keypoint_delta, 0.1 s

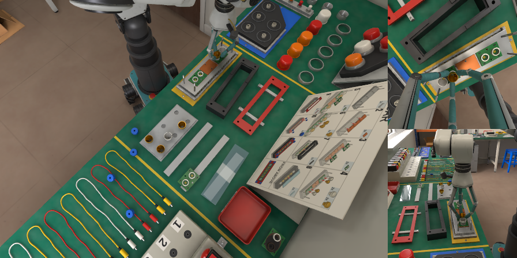R 86 644 553, 0 100 0, -99 0 17, 24, tips 0 -16 200, 15 9 200, -18 11 200. Base. Camera 1483, -1 93 36, 100 1 0

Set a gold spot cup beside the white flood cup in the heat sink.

R500502500495499501504499500i501501500m499500501 B500500500
